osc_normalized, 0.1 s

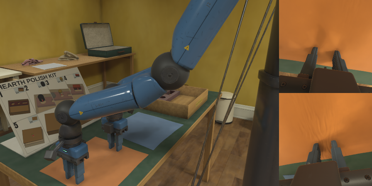R 457 32 773, 0 1 -100, 93 -37 0, 27. L 536 229 773, 1 0 -100, -93 37 -1, 36. Base. Camera 221 772 1245, 17 -94 -31, -98 -18 -1

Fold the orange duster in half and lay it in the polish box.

[-0.001, -0.006, 0.000, -0.017, 0.005, -0.001, 0.65, -0.002, -0.001, 0.001, 0.000, 0.000, 0.000, 0.45, 0.000, 0.000, 0.000]
